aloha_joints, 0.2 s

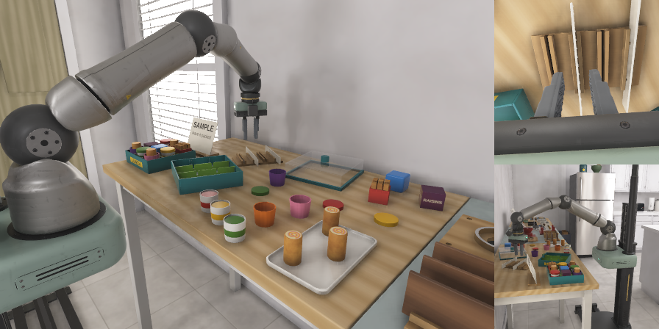R joints 5 56 37 63 -32 71 -32, 688 152 95, 0 0 -100, 88 -47 0, 28. Torso joints 530. Base. Camera -38 -638 339, 63 71 -31, 74 -67 -1
[0.080, 0.978, 0.642, 1.091, -0.556, 1.231, -0.559, 0.25, 0.530, 0.000, 0.000, 0.000]

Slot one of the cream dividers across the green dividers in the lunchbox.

[0.097, 0.984, 0.632, 1.140, -0.562, 1.179, -0.553, 0.25, 0.530, 0.000, 0.000, 0.000]
